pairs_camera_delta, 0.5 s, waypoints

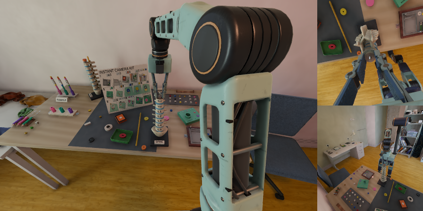R 7 -60 620, 1 78 63, 100 1 -2, 23. Base. Camera 702, 0 -77 -63

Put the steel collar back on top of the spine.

position x=+0 y=+4 z=+3 grip=-4
